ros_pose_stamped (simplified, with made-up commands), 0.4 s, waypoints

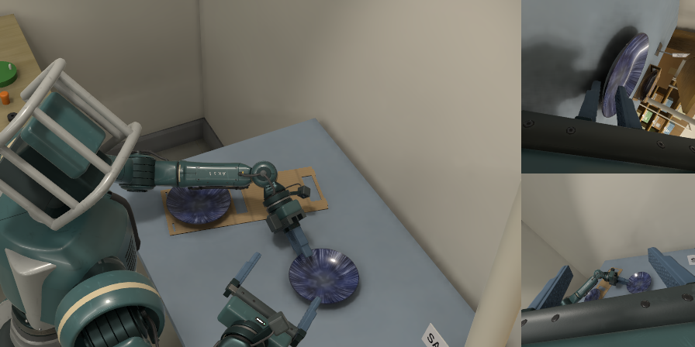R 314 -329 1248, 79 61 -8, 54 -75 -38, 110. L 556 16 826, 12 -82 -56, 7 -55 83, 23. Base. Camera -81 -1038 2289, 32 64 -70, 90 -43 1
right_pose: {position: {x: 0.3136, y: -0.3294, z: 1.2477}, orientation: {x: -0.730, y: -0.099, z: -0.584, w: 0.342}}
right_gripper: {position: 0.1100}
left_pose: {position: {x: 0.5564, y: 0.0160, z: 0.8259}, orientation: {x: 0.880, y: 0.061, z: 0.034, w: 0.470}}
left_gripper: {position: 0.0230}
base: {forward: 0.0000, left: 0.0000, turn_left: 0.000}

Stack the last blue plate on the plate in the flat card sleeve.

right_pose: {position: {x: 0.3136, y: -0.3293, z: 1.2477}, orientation: {x: -0.730, y: -0.098, z: -0.584, w: 0.342}}
left_pose: {position: {x: 0.5571, y: 0.0145, z: 0.8260}, orientation: {x: 0.880, y: 0.061, z: 0.035, w: 0.470}}
left_gripper: {position: 0.0000}
base: {forward: -0.0001, left: 0.0002, turn_left: 0.000}
